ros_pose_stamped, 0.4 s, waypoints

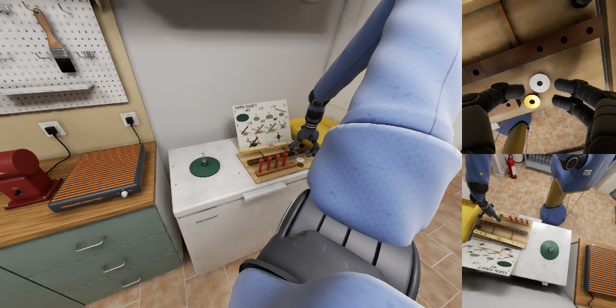R 289 -907 53, 0 0 -100, -79 -62 0, 45, tips 0 -34 158, 15 33 160, -15 33 160. Base. Head -49 35. Camera 110 -75 589, 54 -61 -58, -75 -66 0
pose: {position: {x: 0.2889, y: -0.9072, z: 0.0531}, orientation: {x: -0.900, y: 0.436, z: 0.001, w: 0.002}}
gripper: {position: 0.0448}
thumb: {thumb_x: 0.0000, thumb_y: -0.0342, thumb_z: 0.1584}
index: {index_x: 0.0152, index_y: 0.0332, index_z: 0.1598}
middle: {middle_x: -0.0152, middle_y: 0.0330, middle_z: 0.1600}
base: {forward: 0.0000, left: 0.0000, turn_left: 0.000}
head: {pan: -0.848, tilt: 0.612}

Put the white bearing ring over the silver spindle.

pose: {position: {x: 0.2870, y: -0.9059, z: 0.0127}, orientation: {x: -0.899, y: 0.437, z: 0.001, w: 0.001}}
gripper: {position: 0.0445}
thumb: {thumb_x: 0.0000, thumb_y: -0.0343, thumb_z: 0.1583}
index: {index_x: 0.0152, index_y: 0.0333, index_z: 0.1597}
middle: {middle_x: -0.0152, middle_y: 0.0331, middle_z: 0.1599}
